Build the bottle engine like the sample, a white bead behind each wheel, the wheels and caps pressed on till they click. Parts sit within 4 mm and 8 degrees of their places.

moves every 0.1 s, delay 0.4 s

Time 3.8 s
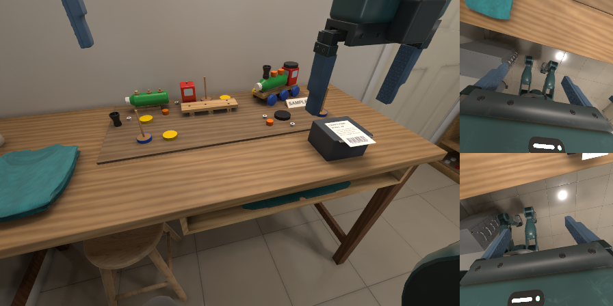C540 R541533318500600499596501529110e605489278 L446514310500600499596500529110e412476245 E483539

hold
R500498500 L500498500
R500493500e500493500 L500493500e500493500
R500487500e500486500 L500487500e500486500
R500481500e500481500 L500481500e500481500
R500477500e499479500 L500477500e501480500
R500474500e499478499 L500475500e501479501
R500477500e499479500 L500477500e501479500
R500480500e500480500 L500480500e500480500
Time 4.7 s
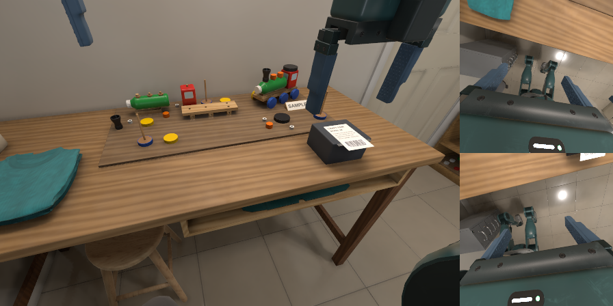C540 R541533318500600499596501529110e605490278 L446514310500600499596500529110e412476245 E483539

R500481500e500480500 L500480500e500480500
R500480500e500480500 L500480500e500480500
R500481500e500480500 L500481500e500480500
R500482500e500480500 L500482500e499480500
R500480500e500480500 L500480500e500480500
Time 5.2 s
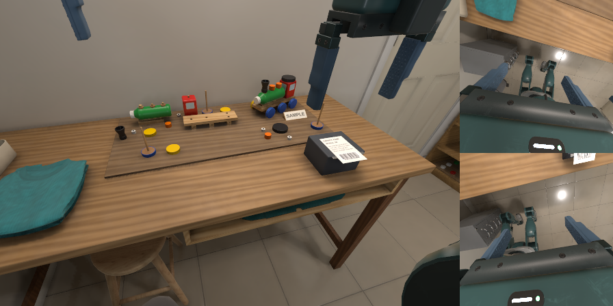C540 R541531318500600499596501529110e604490278 L446512310500600499596500529110e412476245 E483539

R500480500e500480500 L500480500e500480500
R500480500e500480500 L500480500e500480500
R500480500e500480500 L500480500e499479500
R500481500e501480501 L500481500e499479500
R500486500e502481501 L500485500e498480500
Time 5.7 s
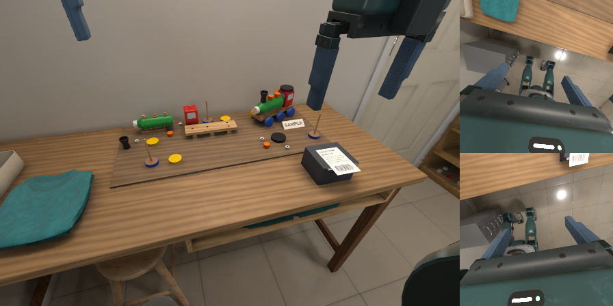C540 R541531318500600499596501529110e604490278 L446512310500600499596500529110e412476245 E483539

R500491500e501487501 L500491500e498486500
hold
hold
hold
hold
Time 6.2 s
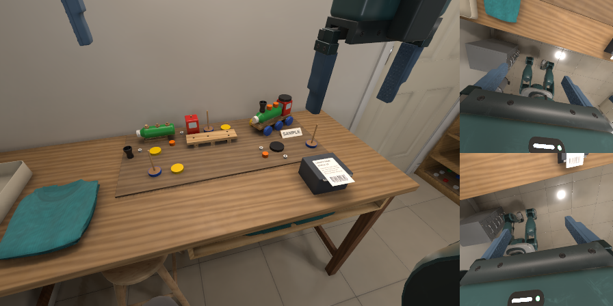C539 R541533318500600499596501529110e605490278 L446514310500600499596500529110e412476245 E483539

hold
L501500500
L504501502500499498500
L509503503501499495500
L514505505501498492500
L519507506501497489500
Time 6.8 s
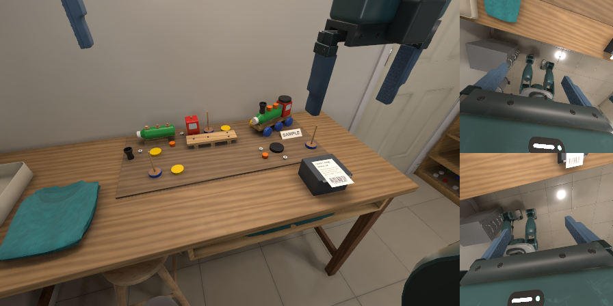C540 R541533318500600499596501529110e605489278 L446514310500600499596500529110e412476245 E483539

L524507507500496486500
L530506507500494483500
L534504508499492480500
L538501508498490477500
L540497507496489474500
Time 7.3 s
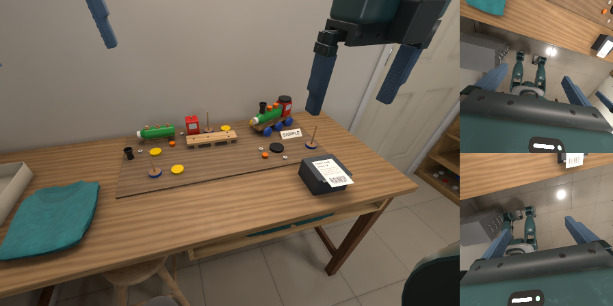C539 R541533318500600499596501529110e605489278 L453517313514599501593486533110e410477247 E483539

L541492507493487471500e484518512
L541485507490485469500e483521513
L539478509487483467500e484522512
L534472510483481465500e484523510
L527465513479480463500e482526510
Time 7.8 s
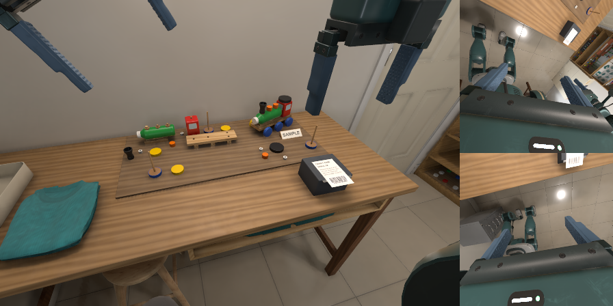C540 R541533318500600499596501529110e605489278 L473517317553585503573453550110e405483252 E483539

L517460517474480461500
L506459521470480460500
L495460526466480459500e482531506
L483464531463480459500e482533505
L471470536460481459500e483533504
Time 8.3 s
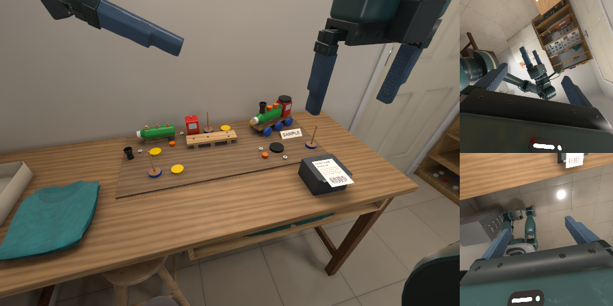C540 R541533318500600499596501529110e605489278 L491503323592538510514446583110e396495258 E483539

L460480539457483458500
L453493540456484458500
L447507540455485458500
L443521537454485459500
L441536533453486459500
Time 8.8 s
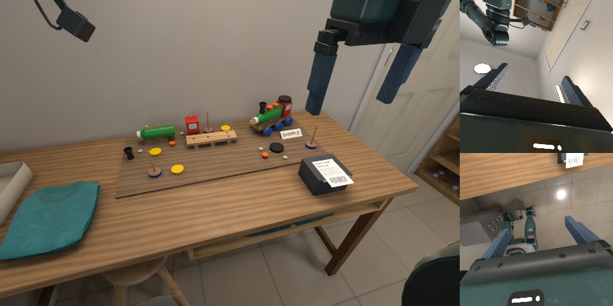C540 R541533318500600499596501529110e605489278 L483484339589482541463522590110e387511261 E483539

L444548525454486460500
L449557516456485462500
L453565507456485463500
L458570497457485465500e491524486
L464573486457484468500e493522486
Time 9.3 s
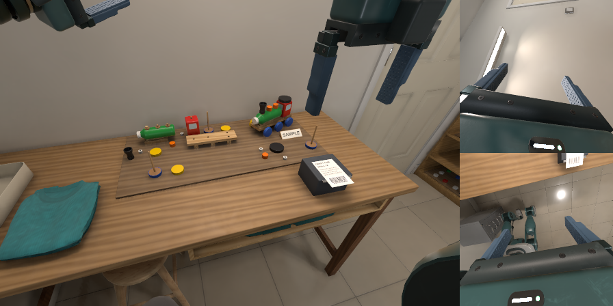C539 R541534318500600499596501529110e605489278 L454495358552480583497597525110e379528259 E483539

L468577477456482471500
L471576470457479475500
L473571464459477480500e493496484
L474563460462476484500e493490484
L474555456465474486500e494491485
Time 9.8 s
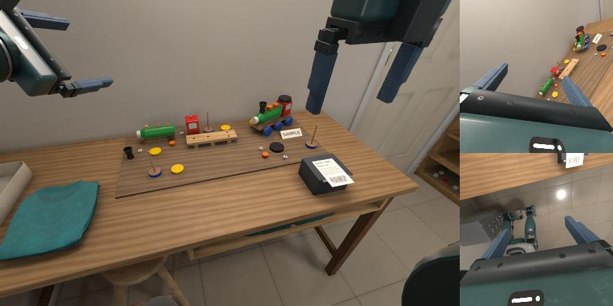C540 R541533318500600499596501529110e605490278 L431532356527530591561568460110e374543252 E483539

L476548453468474489500e495493487
L479540452470475492500e495494488
L481533453473476494500e496495489
Re500499500 L483526455476478496500e497495489
L486521458479480497500e498496489
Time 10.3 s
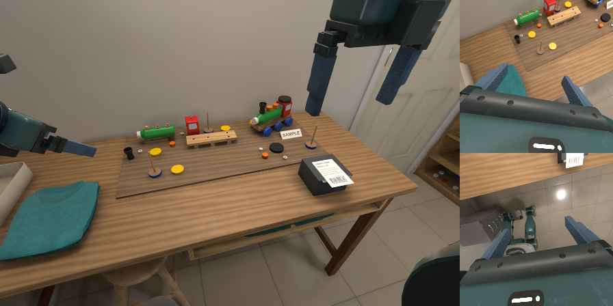C540 R541534318500600499596501529110e605489278 L416567335511580560594511469110e370542242 E483539

L489516462481483498500e498498491
L491511468484486499500e499498494
L493508474487488500500e499498495
L495506479490490500500e499498495
L496504485493493500500
